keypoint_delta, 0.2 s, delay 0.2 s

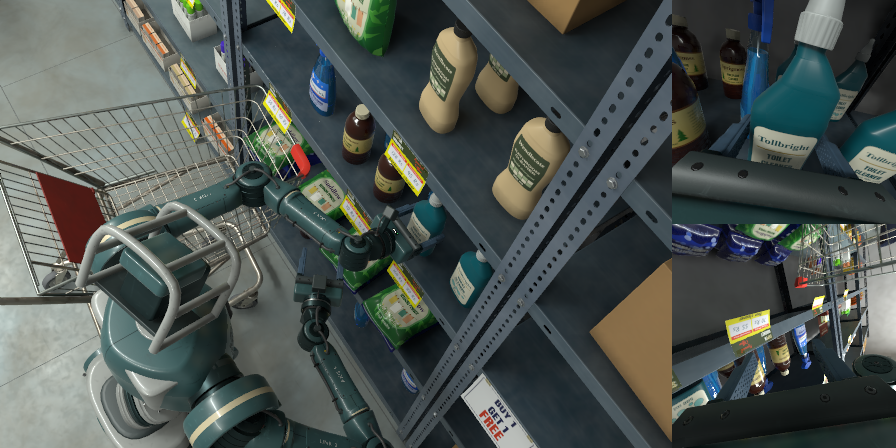R 76 1582 764, 10 9 99, -100 -1 10, 77. L 303 1444 788, 81 27 52, 54 1 -84, 83. Base. Camera 2522, 6 88 47, 100 -7 0

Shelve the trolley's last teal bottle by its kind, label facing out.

R500500500499499500499499500 L514519509494499509508499489 B500500500
